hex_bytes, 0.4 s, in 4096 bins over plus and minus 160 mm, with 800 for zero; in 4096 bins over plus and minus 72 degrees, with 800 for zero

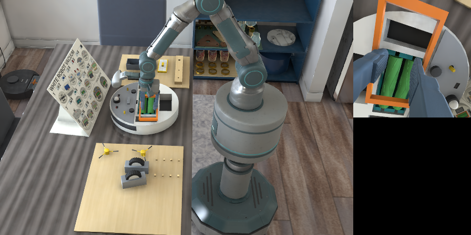R -129 1235 1434, -9 100 -1, -100 -9 -2, 41. Base. Camera 2103, 1 67 74, 100 -2 0

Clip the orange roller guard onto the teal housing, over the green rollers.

4908438D8804801810822800800800
